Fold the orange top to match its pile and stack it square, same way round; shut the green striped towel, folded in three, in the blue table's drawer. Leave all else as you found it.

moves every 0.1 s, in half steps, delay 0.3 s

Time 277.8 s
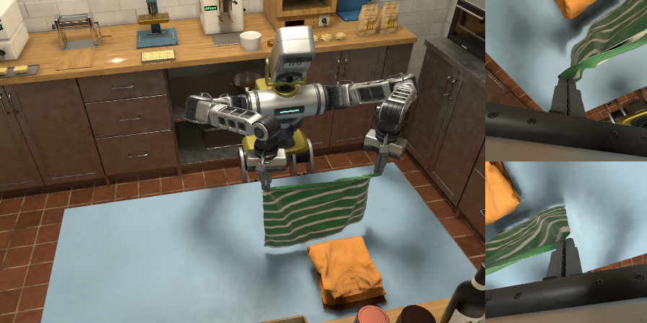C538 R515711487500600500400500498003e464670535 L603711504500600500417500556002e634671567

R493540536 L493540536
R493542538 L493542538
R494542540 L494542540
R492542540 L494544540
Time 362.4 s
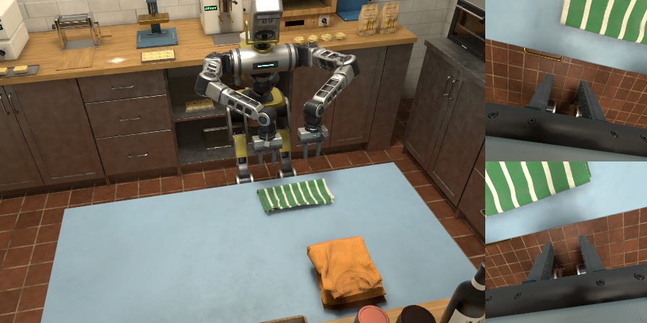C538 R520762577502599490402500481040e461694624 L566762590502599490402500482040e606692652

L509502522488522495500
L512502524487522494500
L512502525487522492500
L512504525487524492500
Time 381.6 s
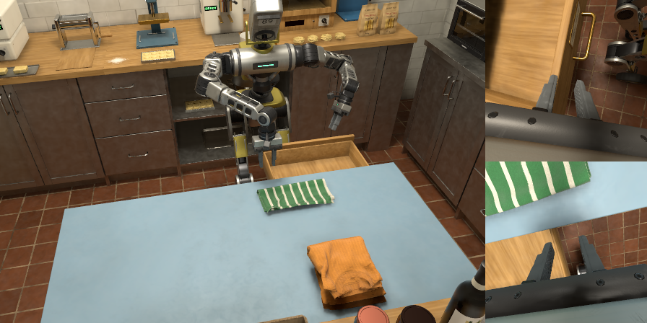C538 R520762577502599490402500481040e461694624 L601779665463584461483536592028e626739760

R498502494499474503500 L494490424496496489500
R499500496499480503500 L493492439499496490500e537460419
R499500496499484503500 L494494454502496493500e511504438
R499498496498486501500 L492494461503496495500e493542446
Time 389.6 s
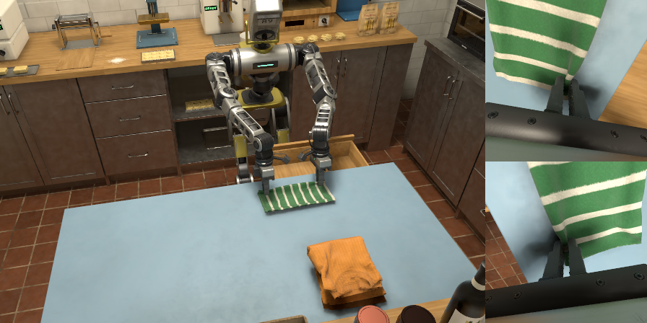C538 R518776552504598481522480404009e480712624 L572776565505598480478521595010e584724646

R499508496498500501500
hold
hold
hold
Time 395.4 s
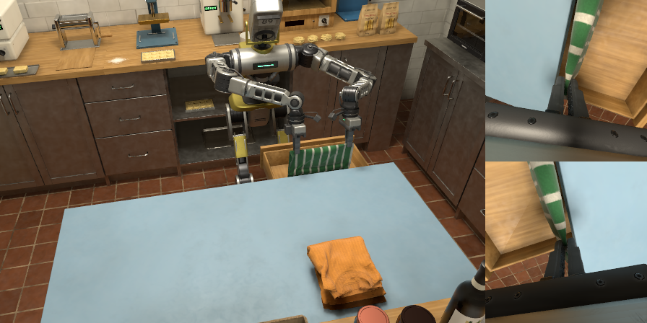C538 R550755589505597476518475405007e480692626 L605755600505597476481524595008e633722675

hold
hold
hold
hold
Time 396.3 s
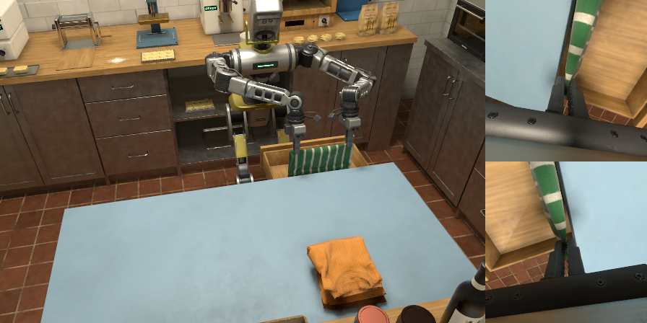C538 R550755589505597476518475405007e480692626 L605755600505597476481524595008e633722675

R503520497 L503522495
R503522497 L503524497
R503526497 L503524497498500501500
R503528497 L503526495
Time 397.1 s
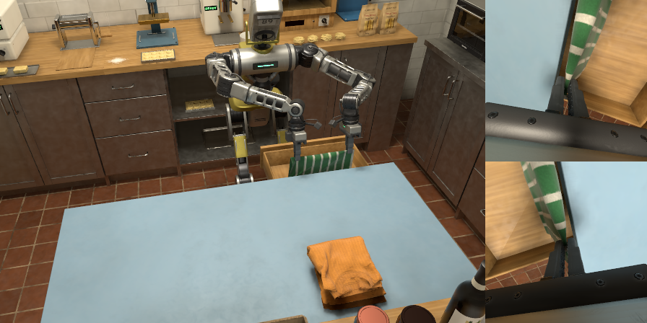C538 R551763588504597476518475405007e482697625 L606763598505597476481525595008e633725676

R506534498 L505534496
R505536496499500498500 L506532498
R504536499 L504534499
R501534504e509508501 L501534504498500501500
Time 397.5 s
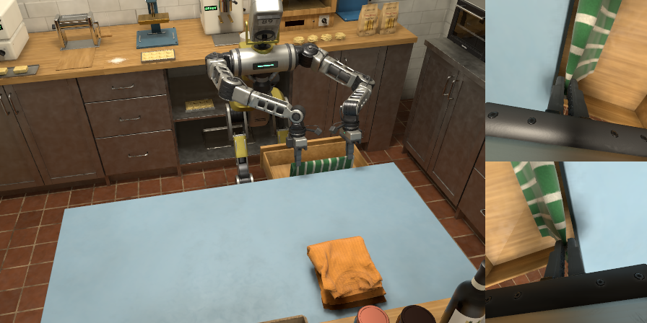C538 R552770587504597476518475405007e484701625 L607771598505597476481525595008e632728677

R499532509498500501500e503504501 L497534511
R497530518496500499500e495508497 L498532520497500499500
R497530522 L497528522
R495528525497500499500 L495528525497500499500
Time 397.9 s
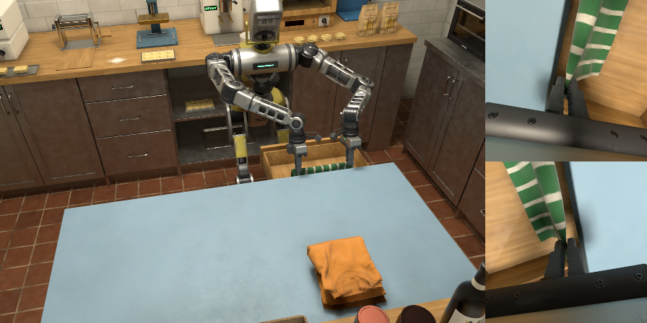C538 R553778587505597476518475405007e486705626 L608778597504597475481525595008e632731678

R496526527 L496526527497500499500
R495524529498500501500 L495524529
R495524529498500501500 L495524529498500501500
R495524529497500499500 L495524529496500501500
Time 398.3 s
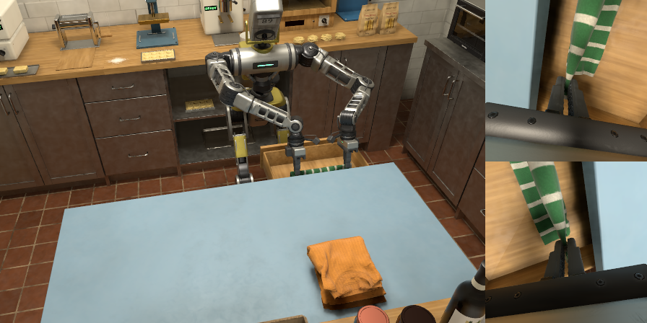C538 R552784591506596474518473405007e484706625 L607784601505596474481527595008e634732682

R492524528 L494524527
R494522527498500501500 L496524527497500499500
R495524525498500501500 L496524527
R498526526 L495524525
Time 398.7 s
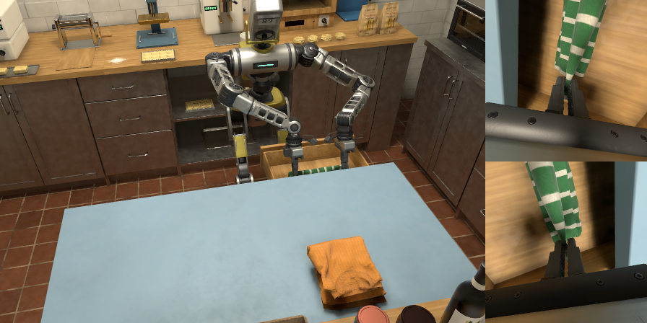C538 R551790598506596472518471406007e483708625 L606790609505596471481529594008e636734688

R495524525498500501500 L495524523
R495524523 L497524522498500501500
R496524520 L497524522
R498524520499500498500 L495522518
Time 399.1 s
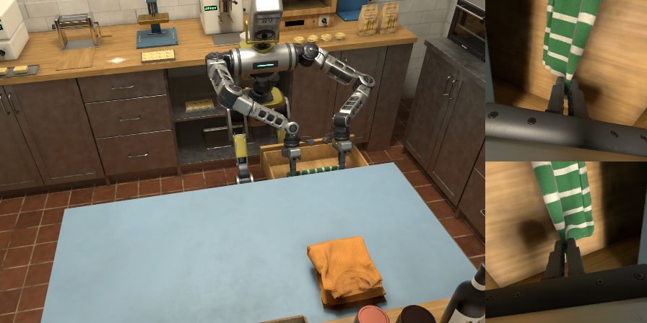C538 R550796604506595470518470406007e483709625 L604796614506595470482530594008e638735693

R495522518 L497522518499500498500
R495522516 L497522518
R497520516 L497522516
R498518513 L498518513
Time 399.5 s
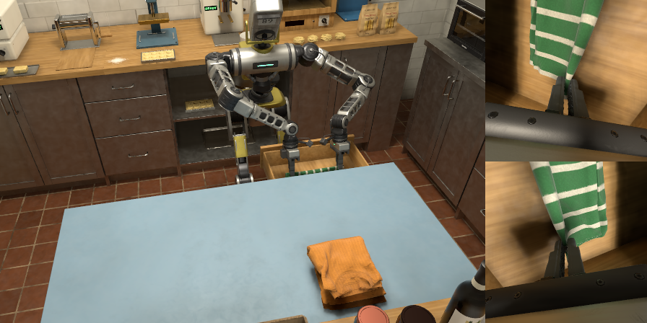C538 R549801608506595469518469407007e484712625 L603801619505595469482531593008e638736696

R498518513 L498518513
R499518511 L497518511
R499514509 L499514509
R499508504 L500508506
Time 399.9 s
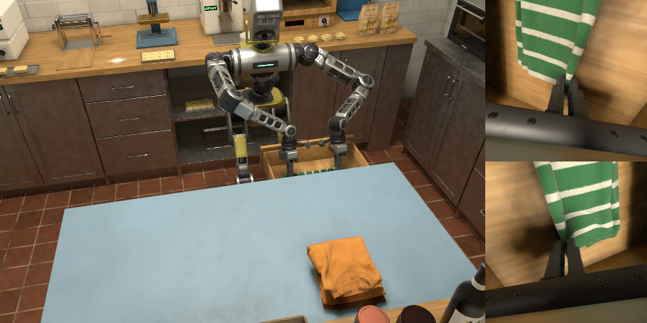C538 R548805612507595469518469407007e484714626 L603805622506595469482531593008e638737698

hold
R500500500
hold
R500500500498500501503 L499500498500500500510
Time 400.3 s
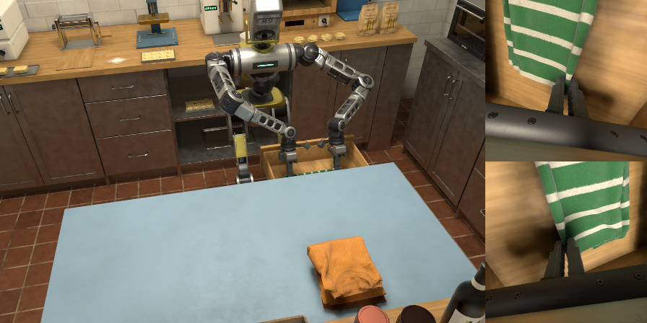C538 R548808614507595469518469407007e484716626 L603808624506595469482531593008e638738699

R500502500500500500500 L499502498
R500502500503500501509 L500502500503500501500
R500502500 L500502500
R500502500503500501508 L500500500503500501510
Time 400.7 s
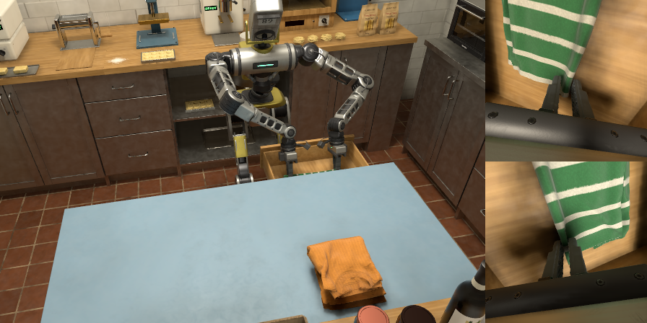C538 R548809614506595469518468407011e485716626 L603808624506595469482531593018e638738699

R499500503
R499498503503500501508 L499500503502500499508
R501498502503500501500 L499498503
R500496500 L499496503503502501500
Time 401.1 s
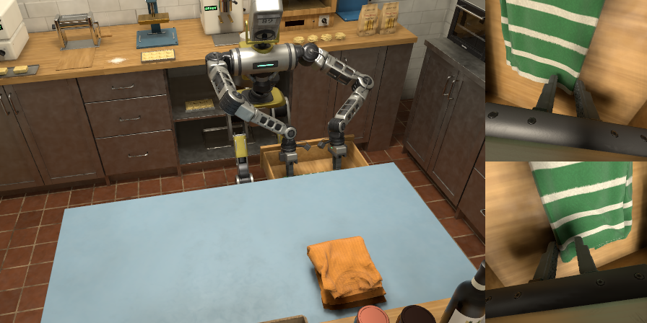C538 R548809614506595471518470406028e485717626 L603809624505596471481530594028e638738699

R501490502504500501500 L501490502504500501500
R501482502 L500482500504500501500
R500472500 L499470498503500501500
R500462500504500501500 L500462500503500501500
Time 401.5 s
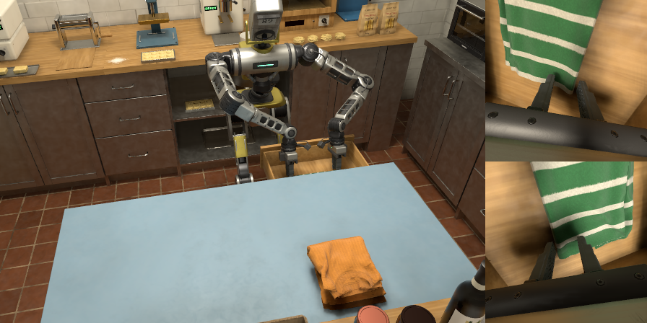C538 R548808614505596472519472406036e485716626 L602808625505596473482528594036e638738698

R499458498 L500460500504500501500
R499460498504500501500 L500460500
R499462498504500501500e494470496 L502462499504500501500
R499464498504500501500 L503462497504500501500
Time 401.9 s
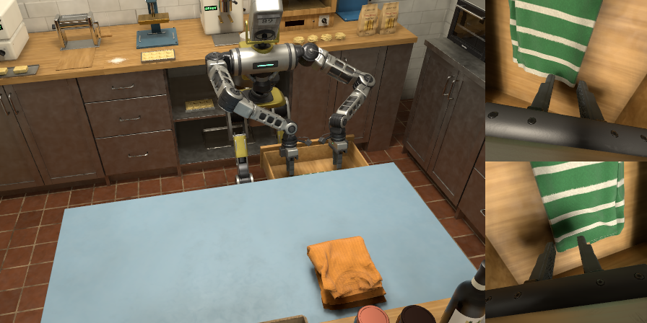C538 R548801614504597475519475405036e483713625 L602801625504597475482525595036e639736698

R499462496504500501500 L503462495504500501500
R500462494504500501500 L502462493506500500500
R499464490505500503500 L504464492507500502500
R498462488507500502500 L505462490505500503500
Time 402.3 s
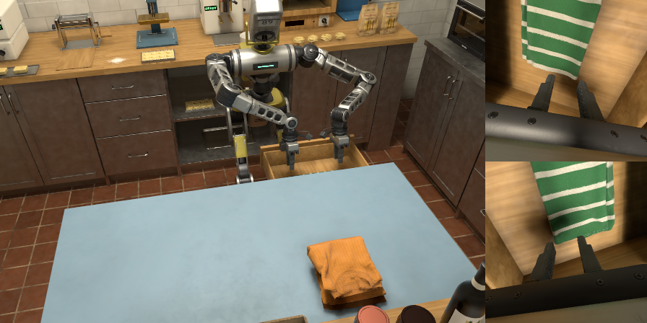C538 R548793614504598478519478404036e481707625 L603793624504597478482522596036e640734697

R498460486506500500500 L506460487504500501500
R500460485504500501500 L506462487506500500500
R499462484504500501500 L508462485
R498460482504500501500 L507460483504500501500
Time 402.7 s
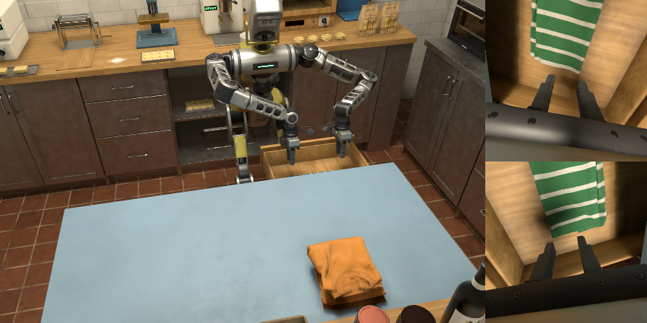C538 R547784612503598482519482403036e479703624 L604784623503598482482518597036e640731694

R496458480505500503500 L509458482506500500500
R498460482504500501500 L510460484504500501500
R498476488 L505476490503500501500
L501492497
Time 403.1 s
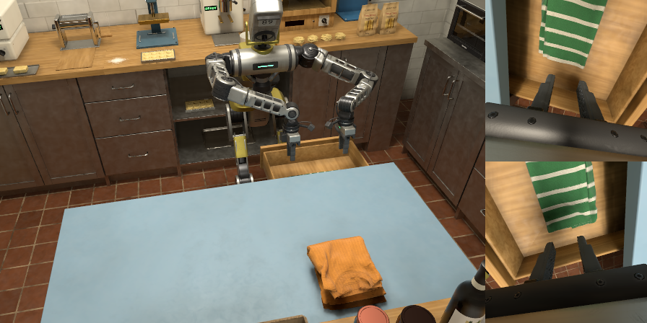C538 R547775608503599486519486403036e477699624 L605775619503599486481514597036e639729690

hold
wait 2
R485502499504500492500
R468502493505498484500
R458504488505496475500
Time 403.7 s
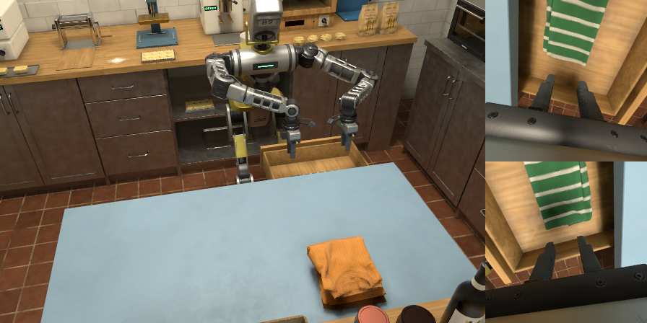C538 R547771606502599487519487403036e477697624 L606771617502599488481512597036e639727687

R455506489505496471500
R448508489507496468500
R445512486509496468500
R445516486508496466500
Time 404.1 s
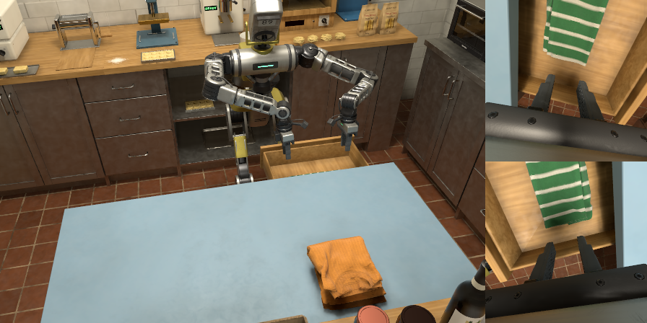C538 R541772604514599490519488403036e465699623 L606771617502599488481512597036e639727687

R447520486507496464500
R450530487507496464500
R451538486508496466500e434550536
R454546487507496468500
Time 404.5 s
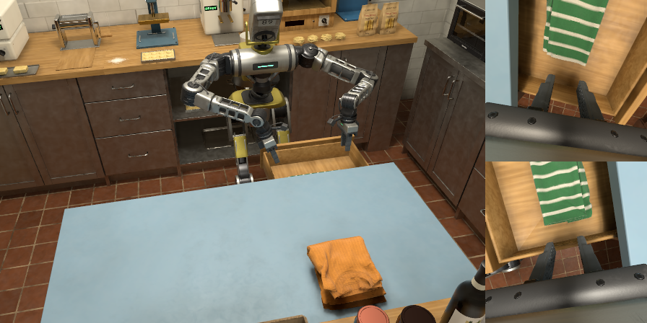C538 R529774602538592497519489403036e442706626 L606771617502599488481512597036e639727687

R458548488505496471500
R467546490505496475500
R474538490502498480500
R484522497501498489500
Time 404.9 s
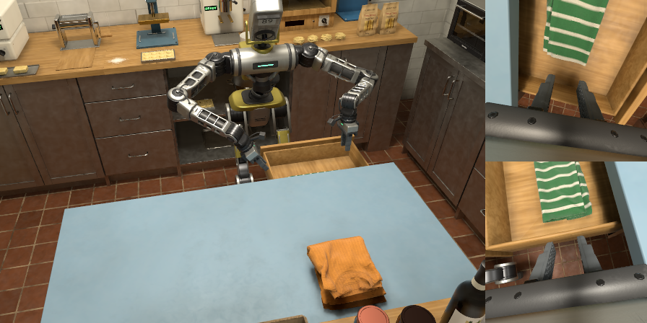C538 R518782599561579503519489402036e426718634 L606771617502599488481512597036e639726687

R496508499
hold
R502500499500500500500
hold
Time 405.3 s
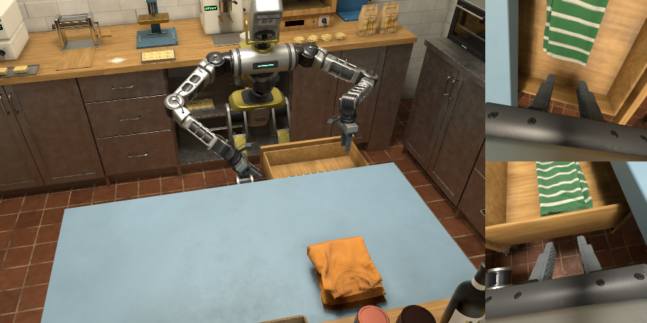C538 R512790597571570506519489402036e422727639 L606771617502599488481512597036e639727687

R500496500
R505480503498502507500
R508464506496502514500 L499502503
R513460506497502516500
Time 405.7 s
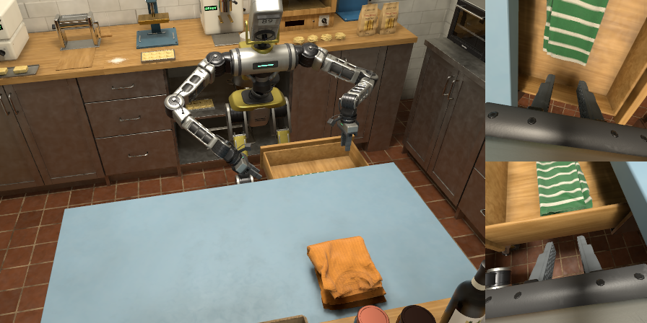C538 R513790597572570506519489403036e423727639 L606771617502599488481512597036e639727687

R514464506497502518500 L499502504
R517466507497502518500 L499504504
R520470508497502516500 L499504503
R522478510497502516500 L497504503502500499500
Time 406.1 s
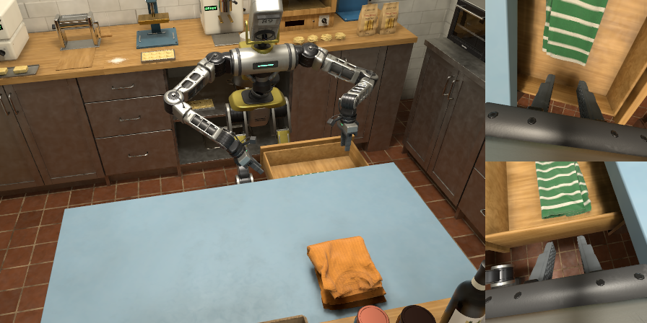C538 R515783598565576503519488402036e423721637 L606771618502599488481512597036e639727687

R522484510495502516500 L497506505
R525490511495502518500 L497506505
R527498512497502518500e543472476 L497506505
R532502515497502518500 L499508503
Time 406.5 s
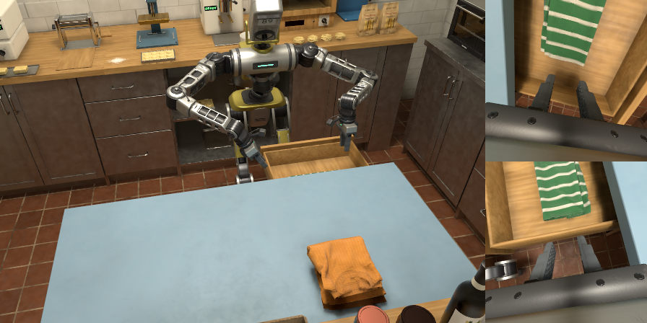C538 R519777600554584500519488403036e427714633 L606772619502599489481511598036e639727688

R537502516498502520500 L499506503
R543502516498502520500 L497506505
R546508519498502520500 L497510505
R548506518495502518500 L497514505
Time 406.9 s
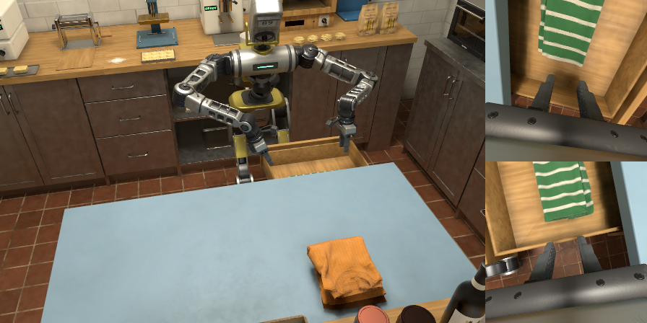C538 R526776603542591497519488403036e435708628 L605774620502599489481511598036e639729688

R543506518495502518500 L496518508503500501500
R540508519498502520500 L494522508
R535508516498502520500 L494524506
R525508513497502516500 L494528508
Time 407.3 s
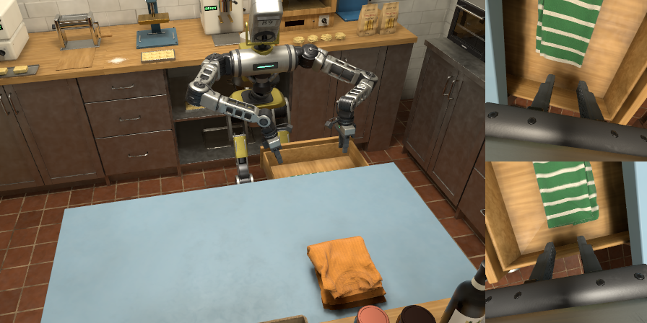C538 R536778607528596494519488403036e450704624 L605776621502599489481511598036e639729689

R518510511498502513500 L497532509
R514518512499502511500 L496532508
R513526513499500509500 L496534508
R510532511498500507500 L494534506
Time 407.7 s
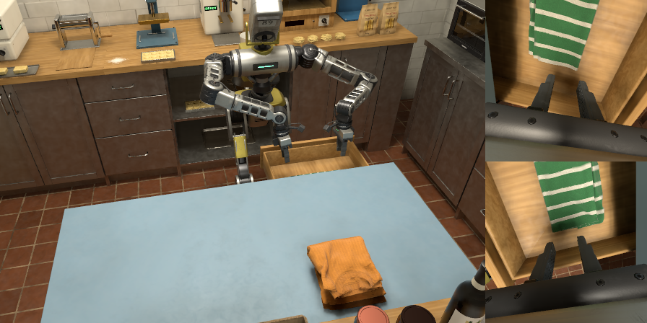C538 R542779610515598492519489402036e465703623 L604782623502599490481510598036e639731690

R509536510500500506500 L496534506
R509538508500500506500 L497532505
R506540506498502507500 L497530503
R504538505498502507500 L499530503
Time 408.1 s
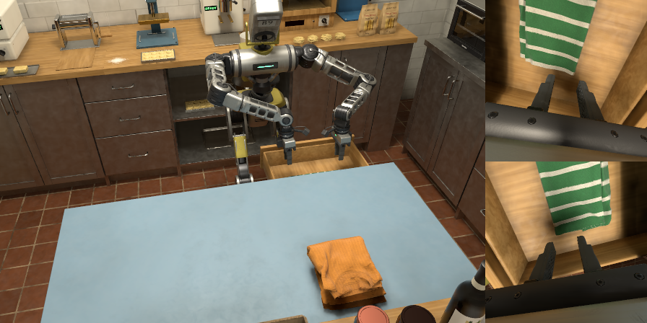C538 R545784612509599491519489402036e472705623 L603788624502599490481510598036e639733692

R501534504499500504500 L501528502
R501530502 L500526500
R501530502 L500524500
R500528500 L500524500
